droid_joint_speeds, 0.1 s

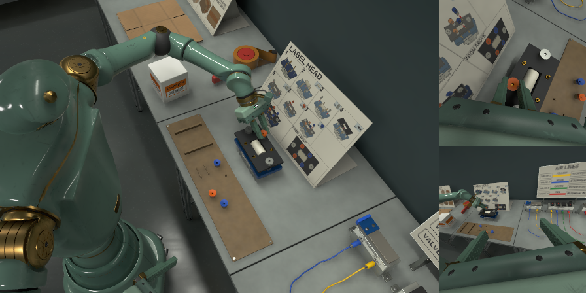R joints 13 69 33 125 -96 83 -37, 414 -321 1262, 64 65 -41, 73 -68 6, 110. L joints 77 55 -80 87 -106 57 -33, 595 274 964, 42 -40 -82, -70 -71 -1, 22. Torso joints 356. Base. Camera 474 -530 2000, -2 58 -81, 100 3 0

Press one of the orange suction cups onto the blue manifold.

[-0.02, -0.02, 0.05, 0.01, -0.01, 0.03, -0.01, 0.00, 0.06, 0.03, 0.01, 0.07, -0.02, 0.06, 0.03, 0.99, 0.001, 0.000, 0.000, 0.00]
